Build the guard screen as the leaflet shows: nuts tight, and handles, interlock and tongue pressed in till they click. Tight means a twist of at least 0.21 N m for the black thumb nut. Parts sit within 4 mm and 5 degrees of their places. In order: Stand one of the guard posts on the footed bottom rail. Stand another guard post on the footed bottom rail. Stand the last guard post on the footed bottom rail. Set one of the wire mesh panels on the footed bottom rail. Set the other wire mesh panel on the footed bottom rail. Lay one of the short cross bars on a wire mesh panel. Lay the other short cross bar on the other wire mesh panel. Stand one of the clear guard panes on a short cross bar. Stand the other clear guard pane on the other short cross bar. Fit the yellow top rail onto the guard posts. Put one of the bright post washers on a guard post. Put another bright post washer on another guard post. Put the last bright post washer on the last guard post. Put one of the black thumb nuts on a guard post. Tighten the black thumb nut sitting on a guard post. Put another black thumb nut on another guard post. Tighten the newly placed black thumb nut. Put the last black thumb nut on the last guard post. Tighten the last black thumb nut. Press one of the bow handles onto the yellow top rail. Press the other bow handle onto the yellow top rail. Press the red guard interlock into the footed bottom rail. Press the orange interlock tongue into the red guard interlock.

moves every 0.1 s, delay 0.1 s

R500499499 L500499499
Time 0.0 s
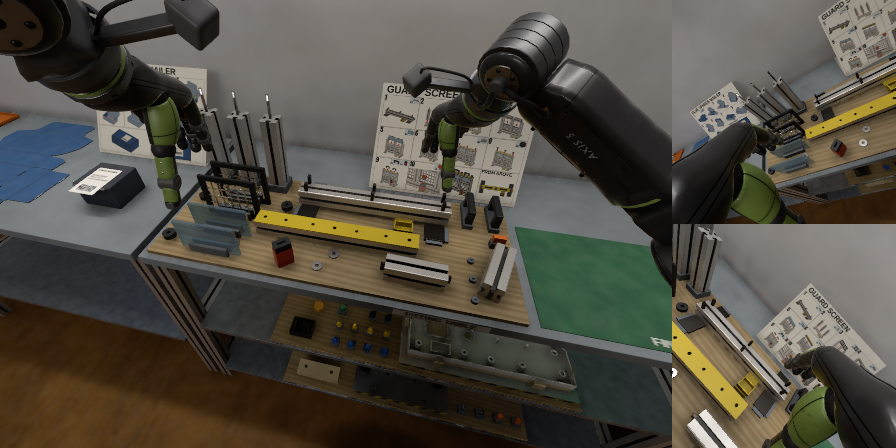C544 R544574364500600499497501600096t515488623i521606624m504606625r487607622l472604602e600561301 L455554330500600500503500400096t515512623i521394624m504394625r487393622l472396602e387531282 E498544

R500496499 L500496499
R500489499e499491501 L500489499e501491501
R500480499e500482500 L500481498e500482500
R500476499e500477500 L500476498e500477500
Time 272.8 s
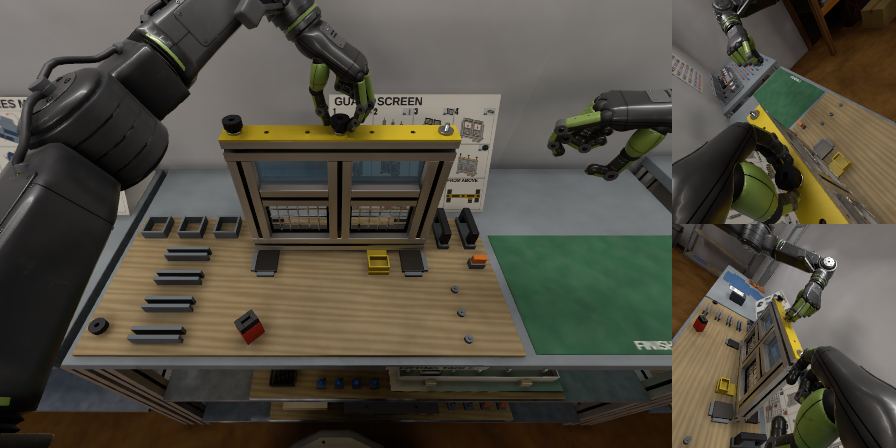C549 R585571341468594512412466533025t516519606i517575608m506544574r490540566l478539559e629554259 L500569368500600499402500522027t515474624i524432625m506432625r490458556l478459551e444540313 E500549

L499499498i500498500
Lt500502500r500501501l500501501
Lt500502500m500499500r500503503
L499500498500497500500i500499500r500502506l501502505
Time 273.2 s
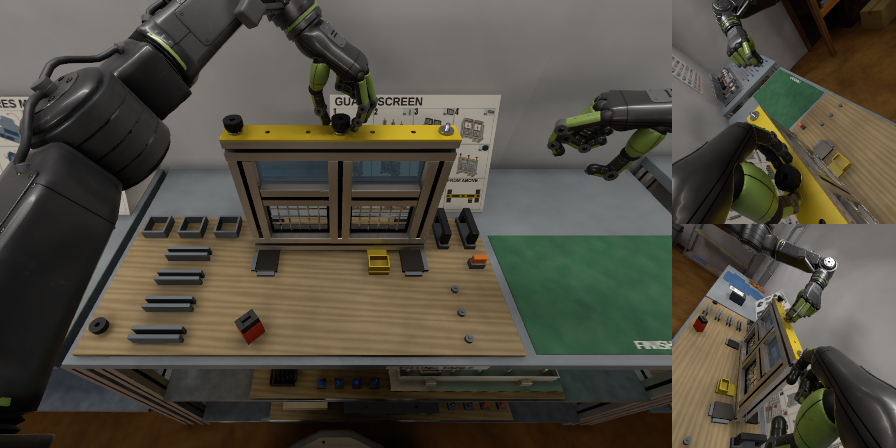C549 R585571341468594512412466533025t516519606i517575608m506544574r490540566l478539559e630554259 L501569368500600499402500522033t515477624i524428625m506428625r490458556l478459551e444540313 E500549

L498499498500485500500m500499500l501501504e478501500
L497499499501472500500t500501500
L497499498501465500500r500500502l500500502
L498499498500459500500r500500502
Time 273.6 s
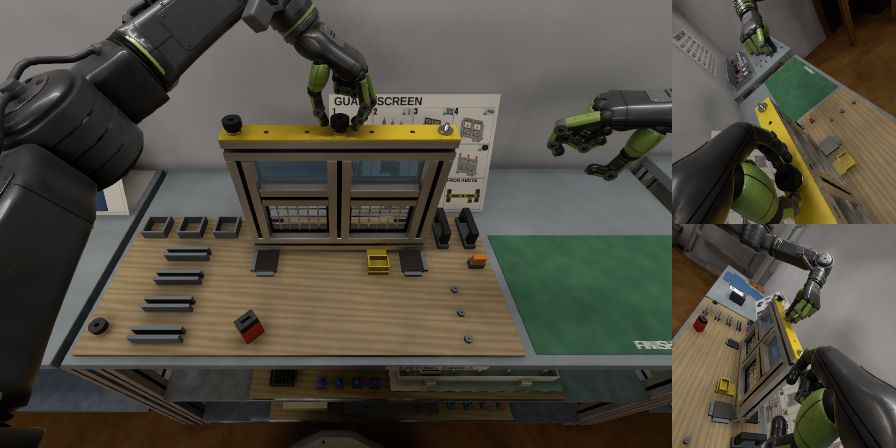C549 R585571341468594512412466533025t516519606i517575608m506544574r490540566l478539559e629554259 L500569368499600500400499500036t515478624i524427625m506428625r490460562l478460555e435540313 E500549

L499498499500454500500r500500502l500500502e473487492
L500499499500452499500r500500502
L500499498501452499500r500500502l501500502
L500499498500452499500
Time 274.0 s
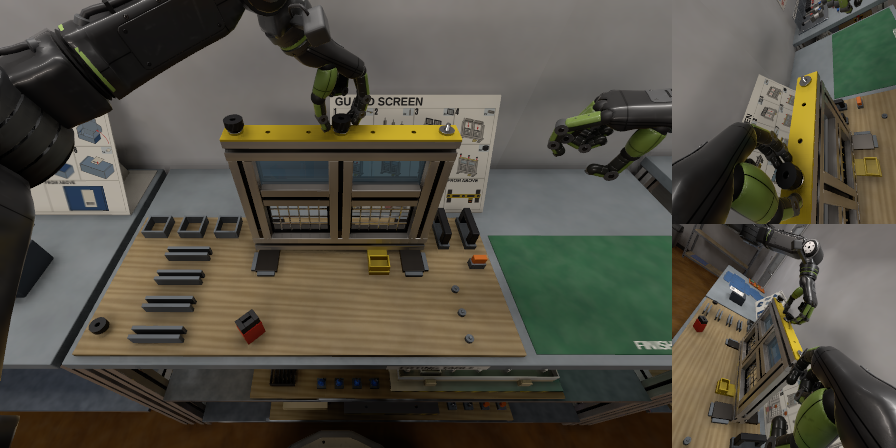C549 R585571341468594512412466533025t516519606i517575608m506544574r490540566l478539559e630554259 L501569368499600500426499433036t515479624i524427625m506427625r490460565l478461558e422534309 E500549

L499498499500452499500e515475497
L499499499500451500500l500500501
L499499499500449500500
L500499499501448500500
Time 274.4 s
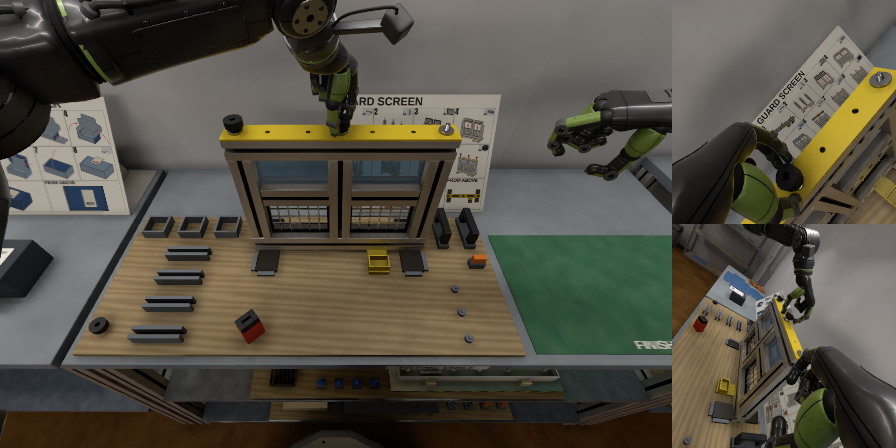C549 R585571341468594512412466533025t516519606i517575608m506544574r490540566l478539559e630554259 L501569367500600499488499401036t515479624i524427625m506427625r490460566l479461559e431524308 E500549

L499499499500448500500e550490501
L499498498500448500500
L499498498500449500500t500498500i500501500m500502500e557510502
L499500497499454500500t500493500i500508500m500508500
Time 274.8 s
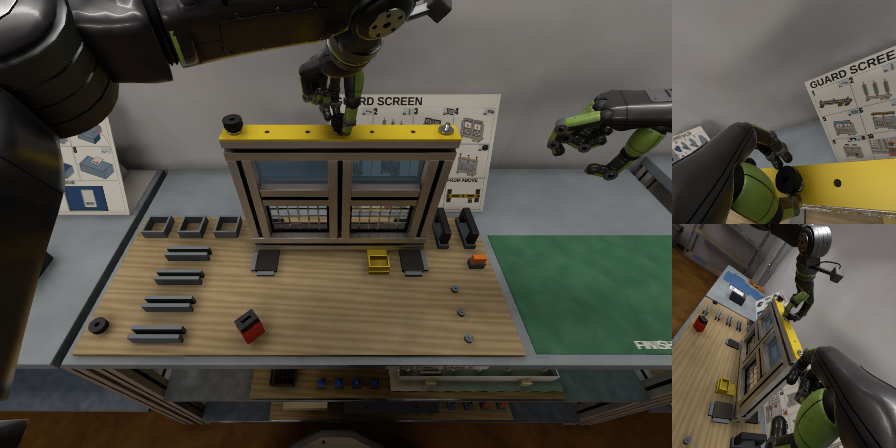C549 R585571341468594512412466533025t516519606i517575608m506544574r490540566l478539559e629554259 L500568368500600501561501421036t515479624i524427625m506427625r490460566l479461560e451523309 E500549

L499501497499460500500t501496500i500502500m500501500
L499500497499465500500t501492498i499503499m500502499r500500498l500500498
L498500497500476500500t502489497i499502499m500502498r500500497l501500497
L498500498500490500500m500503499r500500497
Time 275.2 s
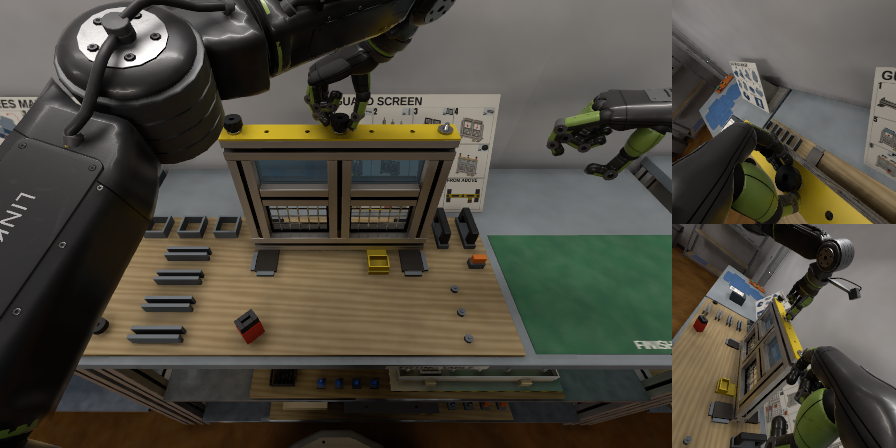C549 R584571341468594512412466533025t516519606i517575608m506544574r490540566l478539559e629554259 L500568368500600500592500462029t514475624i523431625m506431625r490460565l478461559e466527307 E500549

Lt502490498i500505499m500504499r500500497l501499497
Lr500500497
Lr500500497l500500498
L498500499500511500500t502489498r500500497l500500498
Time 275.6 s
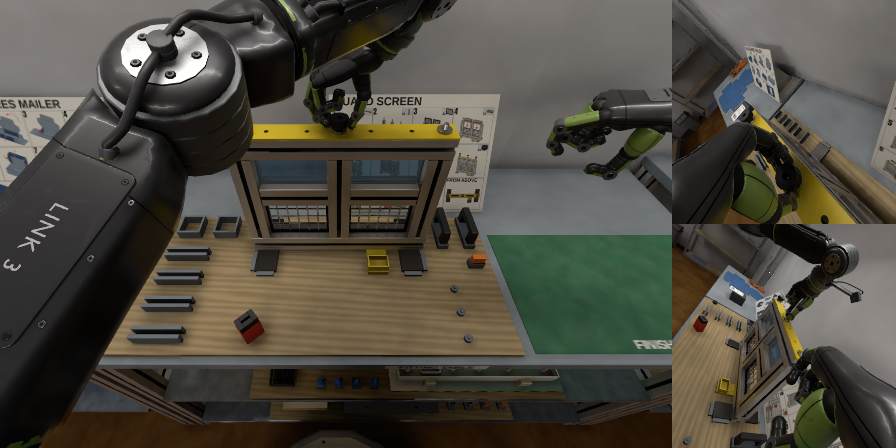C549 R584571341468594512412466533025t516519606i517575608m506544574r490540566l478539559e629554260 L500569368500600500595500470025t514473624i524433624m506433624r490460561l479460555e470529306 E500549

L498499499500526500500l500500498
L497499499500535500500m500503500r500499498l500499498
L497499499500542500500i499505499r500499498l500499498e454490505
L498499500500548500500
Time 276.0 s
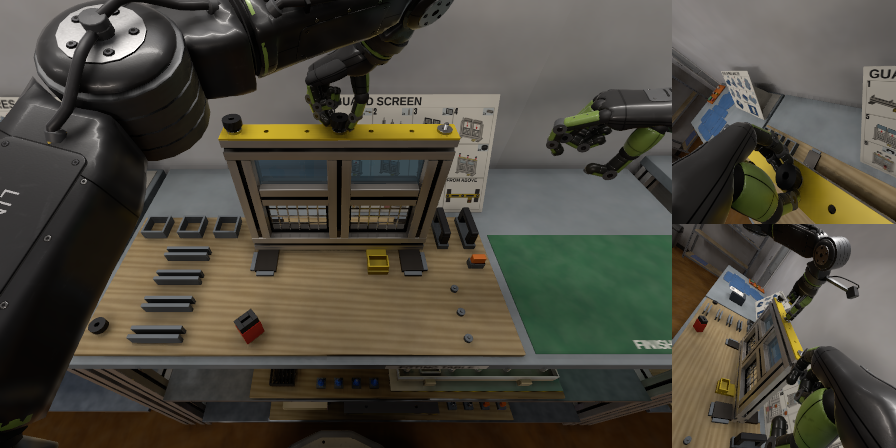C549 R584571341468594512412466533025t516519606i517575608m506544574r490540566l478539559e629554260 L500569368499600500577500436025t515473624i524432625m506433624r490460558l479459552e453525309 E500549

L499500499500552500500r500499499l500499499
L499500499499552499500t500489497e451504499
L499499499499552499500r499499499
L499499499500552500500
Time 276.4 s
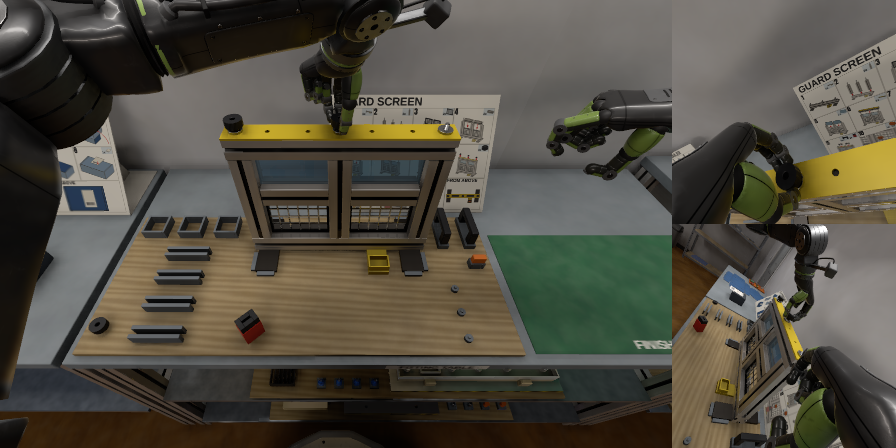C549 R585571341468594512412466533025t516519606i517575608m506544574r490540566l478539559e629554260 L500569368499600499513499401025t516473624i523432625m506433625r490459557l478458551e432526309 E500549

L500499499500552499500
L500499498500551499500r500498499e477520500
L500499498500549499500
L500499499500548499500
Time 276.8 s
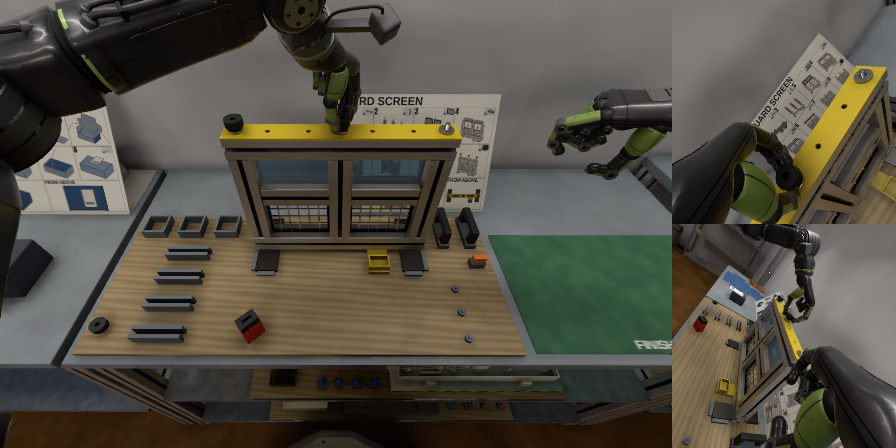C549 R585570341468594512412466533025t516519606i517575608m506544574r490540566l478539559e630554260 L501569368499600499450499414025t515473624i523432625m506433625r490458556l478458551e423532309 E500549

L500499499500548499500
L499499498500549499500
L499499497500546499500
L500499497500541499500t499490498
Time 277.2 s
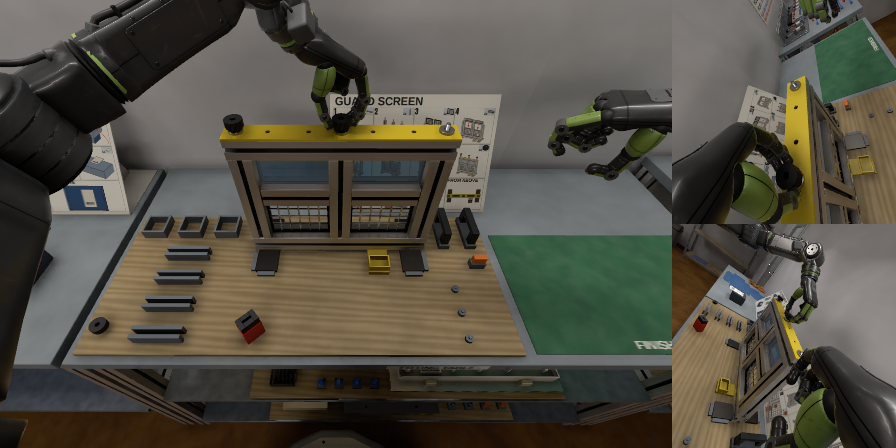C549 R585571341468594512412466533025t516519606i517575608m506544574r490540566l478539559e630554259 L501569368499600499405499467025t515473624i523432625m506433625r490457556l478458551e427541311 E500549

L499499498501537500500i500505499
L499499497501527500500t500495499i500502500m500502500
Lt501500500i500499500m500499500
L499499497500503501500t501502500i500497500m500497500
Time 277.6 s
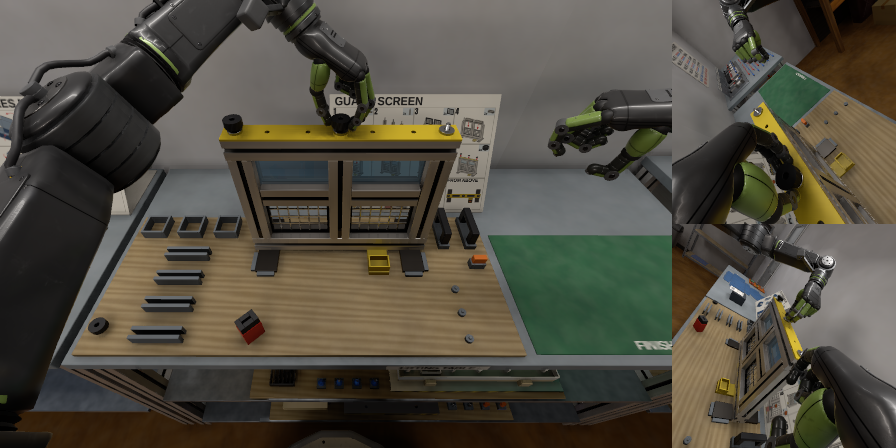C549 R585571341468594512412466533025t516519606i517575608m506544574r490540566l478539559e629554259 L501569367500600500402500521026t514474624i523432625m506433625r490457556l478458551e443540313 E500549

L498499498t501503500i500496500m500496500
Li500498500
hold
Lt500501500m500498500r500502504l501502502
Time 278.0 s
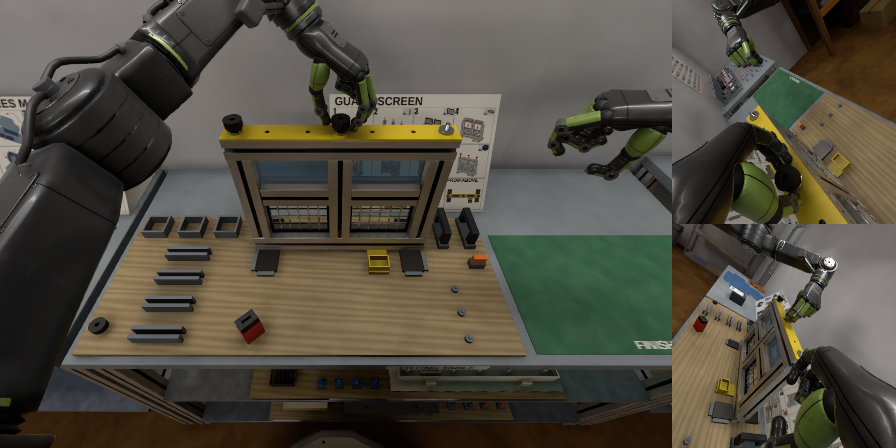C549 R585571341468594512412466533025t516519606i517575608m506544574r490540566l478539559e630554259 L501569368499600499402500522033t515477624i523429625m506429625r490457556l478458551e445540313 E500549

Lt500502500i500499500l500501503
L498499499501491500500r500502507l501502506e486500500
L498499499501476500500r500500504
L497499498500467499500r500500504l500500503
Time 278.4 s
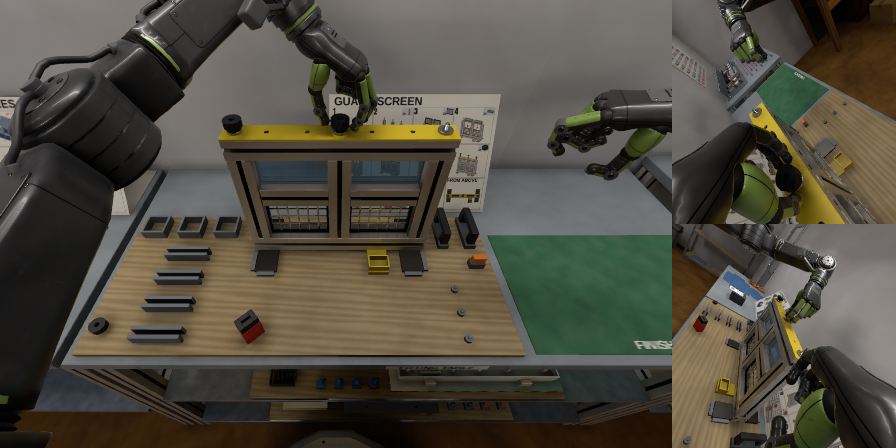C549 R585571341468594512412466533025t516519606i517575608m506544574r490540566l478539559e629554259 L500569368499600500400499506036t515478624i523428625m506428625r490459562l479461557e437540313 E500549

L498499498500461499500r500500502l500500502
L499498498500455500500r500500502l500500502e470491493
L500498498500452500500r500500502
L500499498500453499500
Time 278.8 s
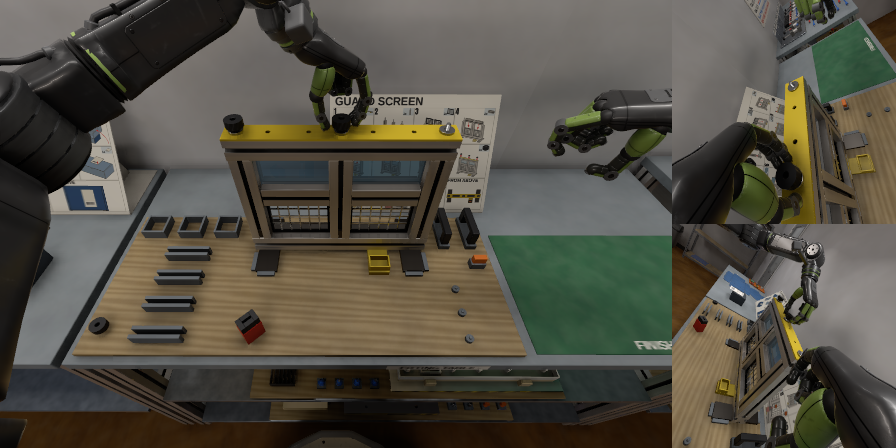C549 R585571341468594512412466533025t516519606i517575608m506544574r490540566l478539559e630554259 L501569367499600500412499453036t515479624i523428625m506428625r490459565l478461559e426539311 E500549

L500499499501453499500r500501501
L499499499500452500500e510474496
L499499499500451500500
L499499499501449500500
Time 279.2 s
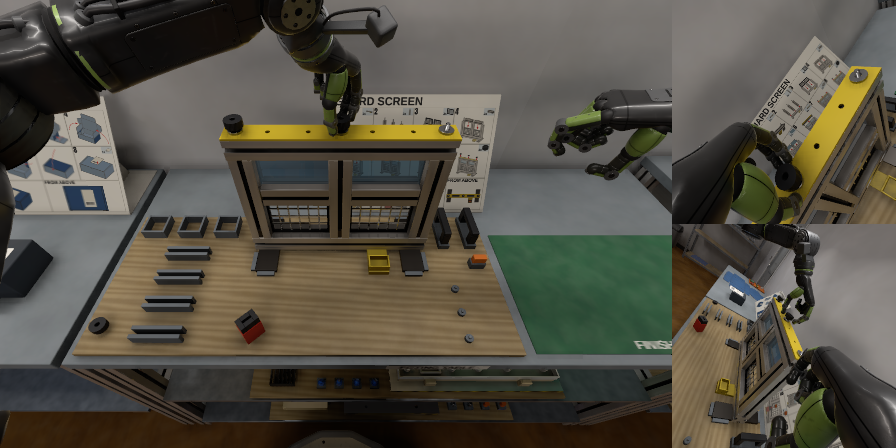C549 R585571341468594512412466533025t516519606i517575608m506544574r490540566l478539559e630554259 L501569368499600499472499404036t515479624i523428625m506428625r490460566l478461559e426528308 E500549

L500499499501448500500
L499498499500448500500
L499499498500449500500e551493500
L499499498500449500500
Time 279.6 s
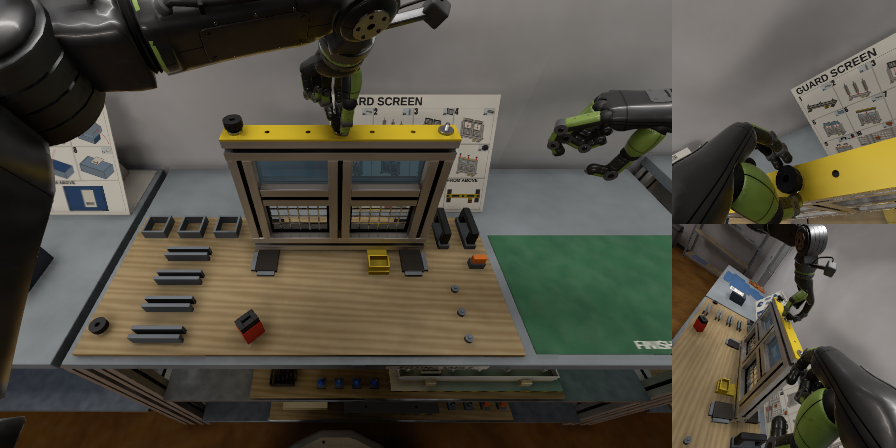C549 R585571341468594512412466533025t516519606i517575608m506544574r490540566l478539559e629554259 L500569368500600500546500411036t515479624i523428625m506428625r490460566l478461559e444523309 E500549

L499499497500451500500t500491500i500508500m500509500
L499500497499458500500t500498500i500500501m500501500
L499500497499463500500t500494499i500501500m500501499r500500498l500500499
L498500498500471499500t501491498i500501499m500501499r500500497l501500497
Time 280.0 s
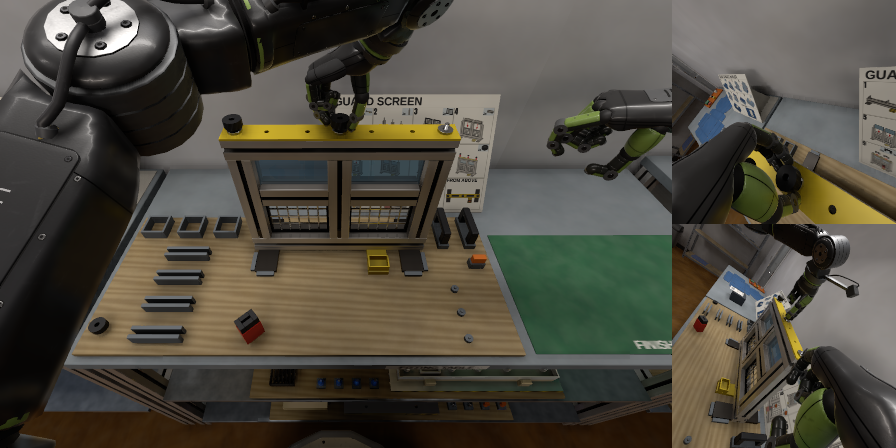C549 R584571341468594512412466533025t516519606i517575608m506544574r490540566l478539559e629554259 L500568368499600500590500457031t514476624i523430626m506431625r490460566l478461559e464527308 E500549

L499500498500485500500t501489498m500503499r500500497
Lt502489498i500505499m500505499r500500497l501499497
L497500498i499505499m500505499r500500497
Lt502490498i499506499r500500497l500500498
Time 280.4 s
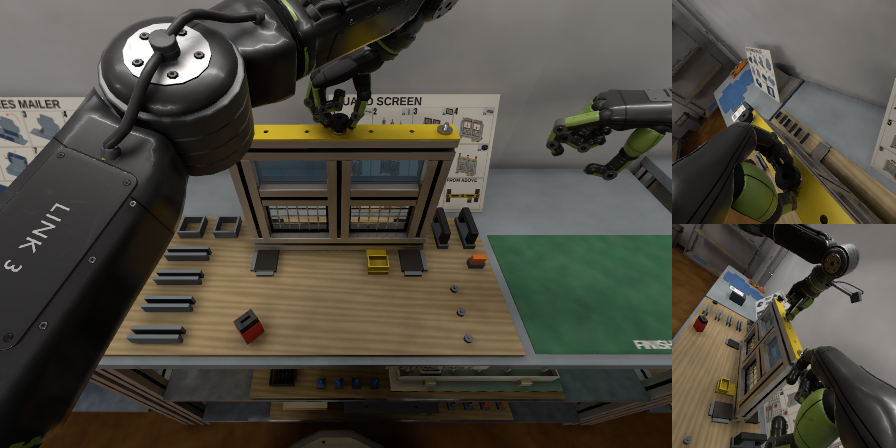C549 R584571341468594512412466533025t516519606i517575608m506544574r490540566l478539559e629554259 L500569368499600500595501470025t514473624i524432625m506433624r490460562l479460555e470529306 E500549

Lt502489497r500500497l500500498
Ll500500498
L498500499500505500500i500504499r500499497l500499498
L498499499500519500500l500499498e476490504
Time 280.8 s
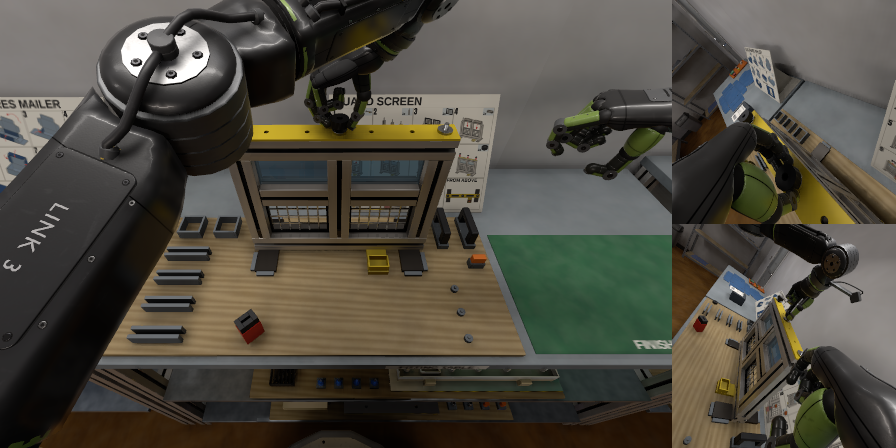C549 R584571341468594512412466533025t516519606i517575608m506544574r490540566l478539559e629554260 L500569368499600500594501467025t514473624i523432625m506433624r490460558l479460553e469528307 E500549

L497499499500531499500
L497499499500539499500
L498499499500546500500i499505499r500499499l500499499
L498499499500550500500e450495501
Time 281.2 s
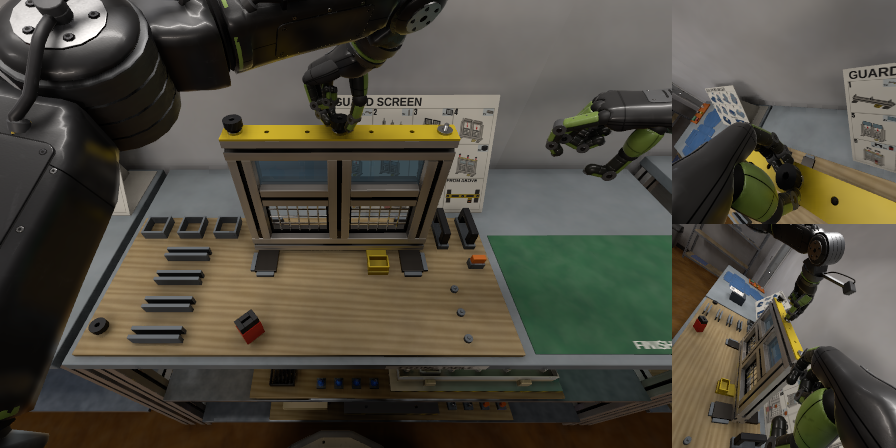C549 R584571341468594512412466533025t516519606i517575608m506544574r490540566l478539559e629554259 L500569368500600500570500428025t516473624i524432625m506434624r490459557l478459552e455524309 E500549

L498499499500552500500
L499499499500552500500t499489497r499498499
L499499500499552500500e459514499
L499499500499551499500
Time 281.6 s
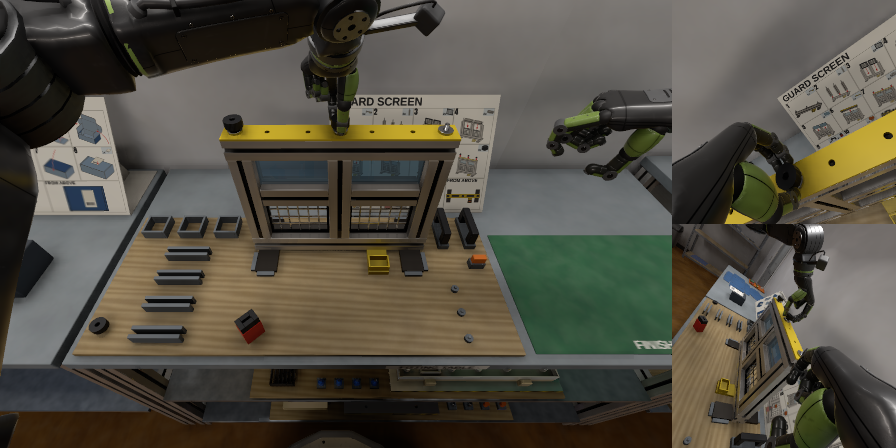C549 R585571341468594512412466533025t516519606i517575608m506544574r490540566l478539559e629554260 L501569367499600500501500400025t516473624i524432625m506434624r490457556l478458551e434524309 E500549

L499499499500550499500
L499499499500549499500
L499499499500548499500e495522504
L499499499500548499500
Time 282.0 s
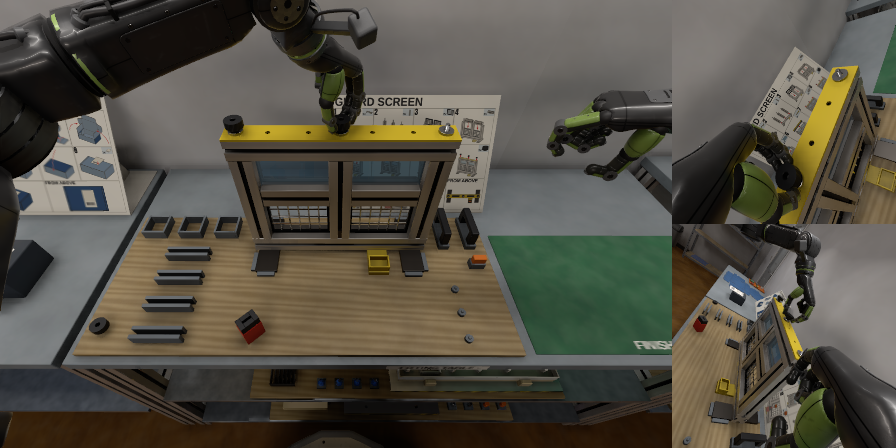C549 R585571341468594512412466533025t516519606i517575608m506544574r490540566l478539559e630554259 L501569367499600499434499425025t515472624i524432625m506433624r490457556l478458551e422533309 E500549

L499498499500549499500
L499498499500548499500
L500499498500543499500
L500499498500538499500
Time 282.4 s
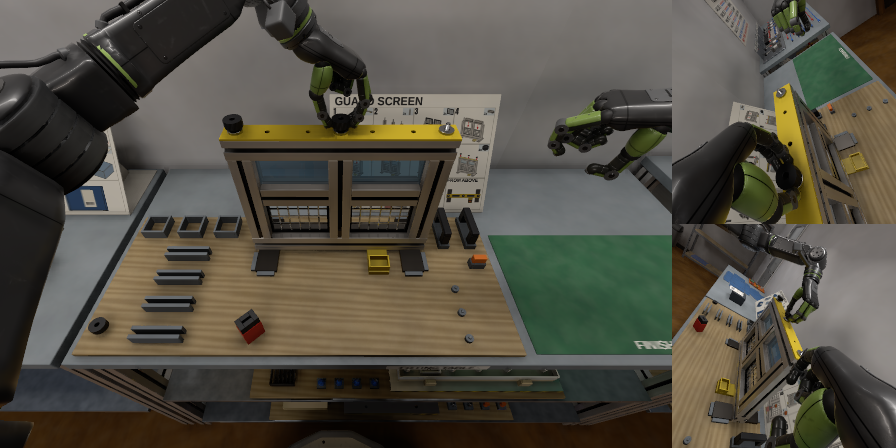C549 R585571341468594512412466533025t516519606i517575608m506544574r490540566l478539559e630554259 L501569368500600500400500492025t515472623i524432625m506433624r490457556l478458551e432541312 E500549

L499498497500532500500t499493498i500504499m500503499
L499498497500518500500t500498500i500501500m500501500
Lt500502500i500498500m500498500
Lt501503500i500496500m500496500
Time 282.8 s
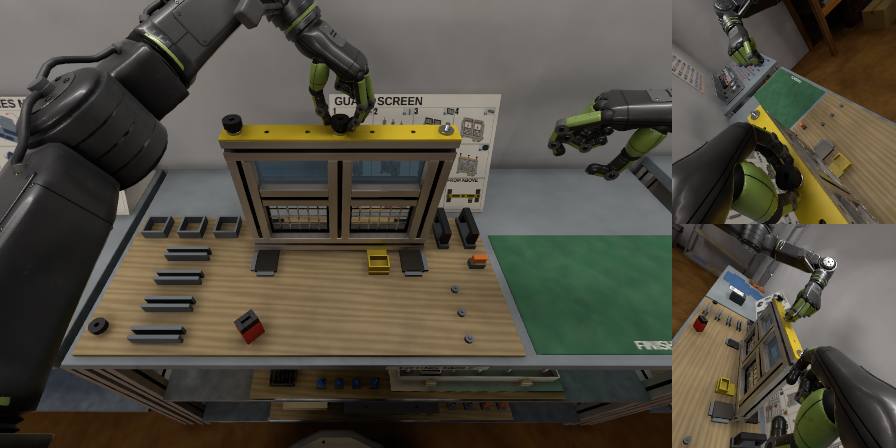C549 R585571341468594512412466533025t516519606i517575608m506544574r490540566l478539559e629554259 L500569367500600499402500521027t515474624i524431625m506433625r490457556l478458551e443540313 E500549

Li500496500
Li500499500
L499500499501496501500t500502500i500499500m500498500r500502504l500502503
L499500499501483501500l500501503e475501499
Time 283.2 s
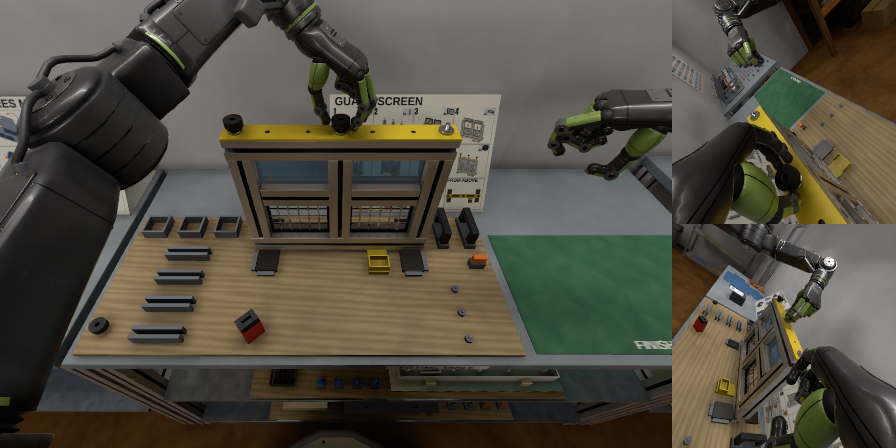C549 R585571341468594512412466533025t516519606i517575608m506544574r490540566l478539559e630554259 L501568368500600500402500521032t515476624i524428625m506429625r490457556l478458551e444540313 E500549

L498500498500470500500t500502501m500498501r500502507l500501503
L497499498500463499500t500502501l501502504
L498499498500457499500r500500504
L499498499500453500500r500500502l501501503
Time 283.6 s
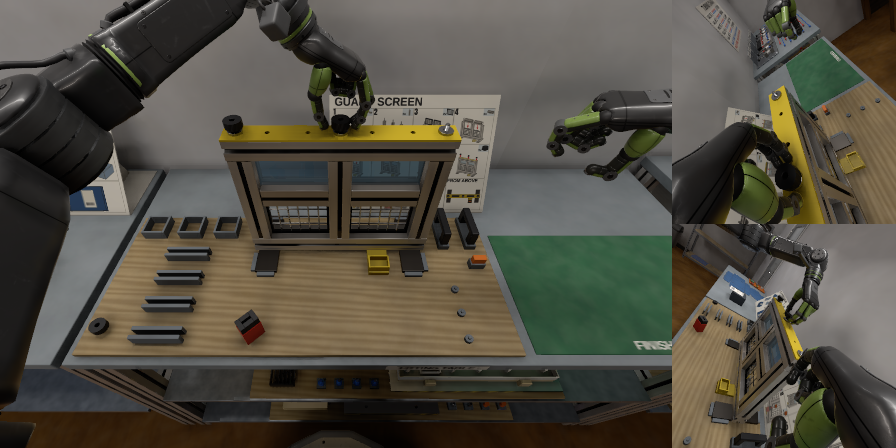C549 R585571341468594512412466533025t516519606i517575608m506544574r490540566l478539559e630554259 L501569368499600500406499467037t515479625i524428625m506427625r490459563l478461556e426540311 E500549

L500498499500453500500r500500502e484479491
L501498499501453499500r500500502l500500502
L499499498501452499500
L499499498500451499500l500500502
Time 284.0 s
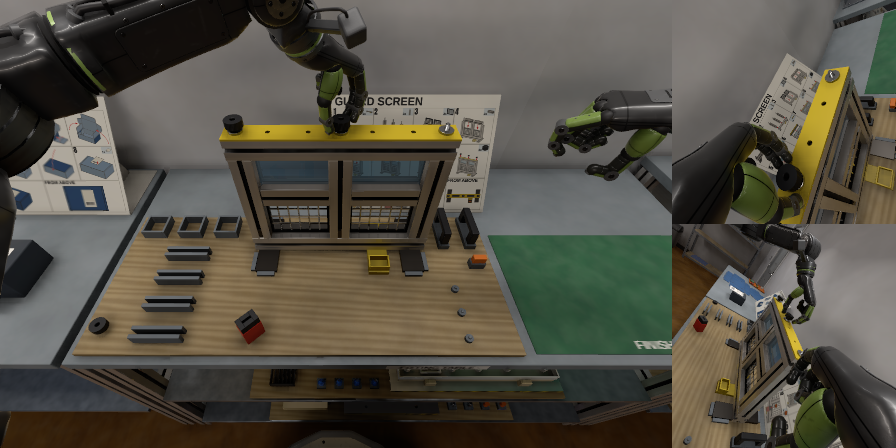C549 R585571341468594512412466533025t516519606i517575608m506544574r490540566l478539559e630554259 L501569368499600500441500419037t515479625i524428625m506427626r490459566l478461558e422533309 E500549

L499499499500450500500
L499499499500449500500e538480501
L499499499500449500500
L499498499500448500500
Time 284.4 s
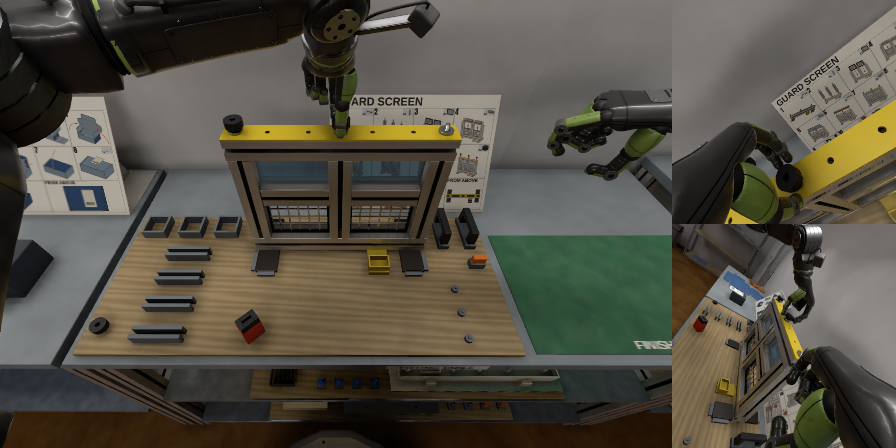C549 R585571341468594512412466533025t516519606i517575608m506544574r490540566l478539559e630554259 L501569368500600500511500401037t515479625i524428625m506427626r490459566l478461560e432524308 E500549

L499499498500448500500
L499499497500449500500t500494500i500504501m500505500
L499500497499455500500i500510501m500511500
L499500497499462500500t500494500i500507500m500506500
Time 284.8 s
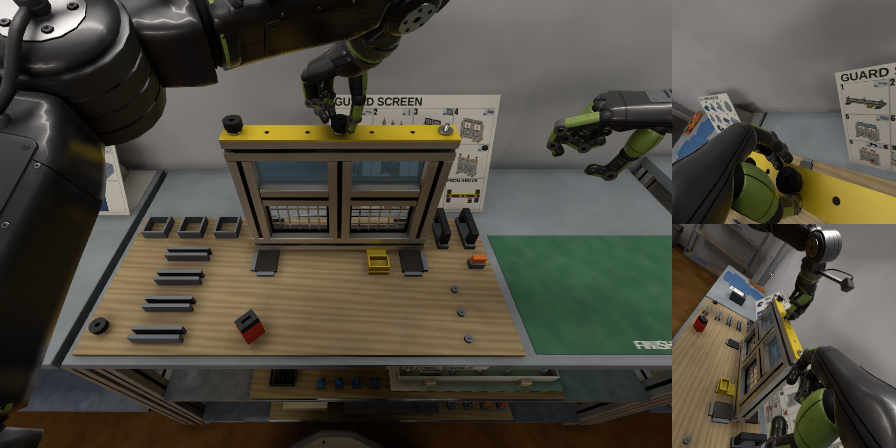C549 R585571341468594512412466533025t516519606i517575608m506544574r490540566l478539559e629554259 L500569368500600501576501435032t515477625i524429626m506430626r490459566l478461560e452523309 E500549

L499500498499467500500t501500499i500506499m500506499
L499501498499479500500t502494499i499502499m500501499l501500499
L499500497500492500500t503488498i499504499m500504498r500500498l501500498
Lt502484496i499506498m500506497r500500497l501500497
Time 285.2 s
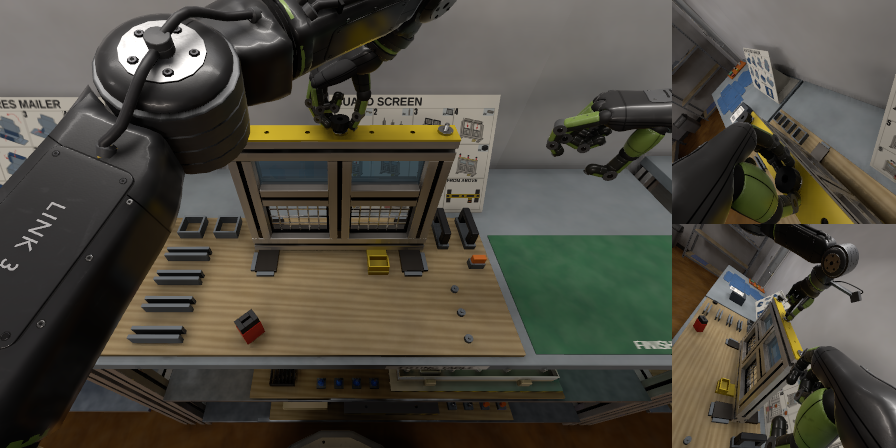C549 R584571341468594512412466533025t516519606i517575608m506544574r490540566l478539559e629554259 L500569368500600500595500470026t514475625i524435626m506434626r490459566l479461559e470528306 E500549

L498500497500500500500t502490498i499504499m500505498r500500497
L498500498500502500500r500500497l501500497
L498499498500514500500r500500497
L498499498500527500500t501489497i499505498l500500498
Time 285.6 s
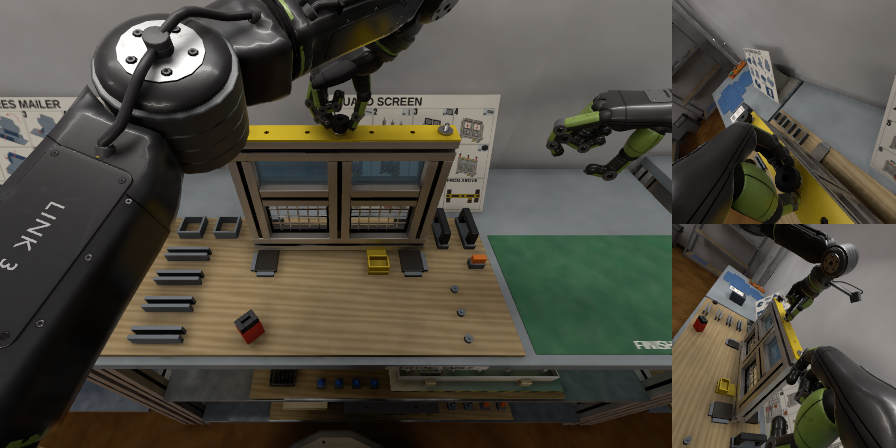C549 R584571341468594512412466533025t516519606i517575608m506544574r490540566l478539559e629554259 L500569368499600500593501462026t515475624i523434626m507434625r490460562l479461555e466527307 E500549

L498499499500536500500t500490498i500505499r500500497l500500498
L498499499500543500500l500500498
L498499499500548500500r500499497l500499498
L498499499499551500500t499488497i499506498l500499498e451500501
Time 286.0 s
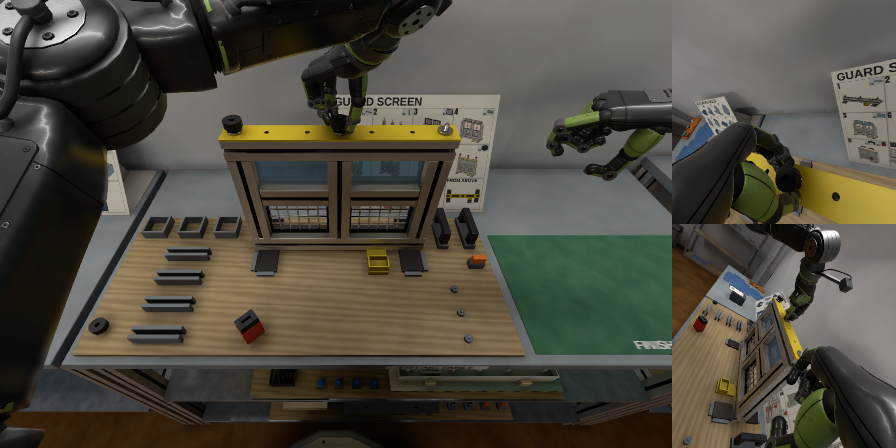C549 R584571341468594512412466533025t516519606i517575608m506544574r490540566l478539559e629554259 L500569368499600500561501421026t516475624i524434626m507434625r490460559l479461553e451525309 E500549

L498499499499551499500t499487497i499507498m499505498r500499498
L499499499499551499500t499486497r500499498l500499499
L498499499500551499500t499487497e464516499
L498499499500550499500m500506498r500499499l500499499
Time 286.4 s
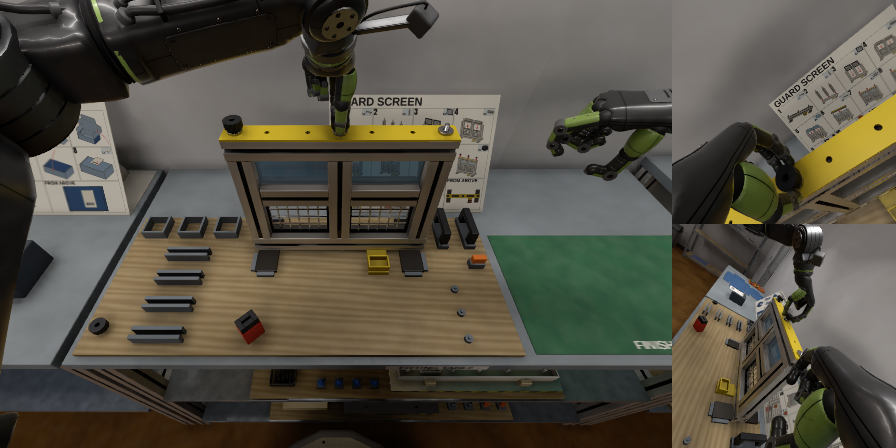C549 R585571341468594512412466533025t516519606i517575608m506544574r490540566l478539559e629554259 L501569367499600499489499401025t516474624i524434625m506434625r490458556l478459551e431527309 E500549

L498499499500549500500r499499499
L498499499500548499500
L498499499499548499500
L498499499499548499500e514517507
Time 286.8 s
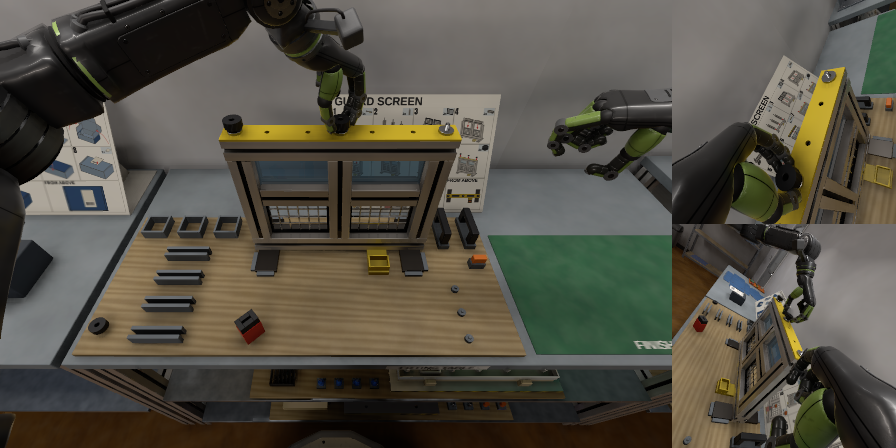C549 R585571341468594512412466533025t516519606i517575608m506544574r490540566l478539559e629554259 L501569367499600500426499432025t516474624i524434626m506434625r490458556l478459551e422535309 E500549

L498499499500548499500
L498498499500545499500
L499499498499540499500t498488497i499508498r500499500
L499499498499536500500t498490497i499507498m500505498
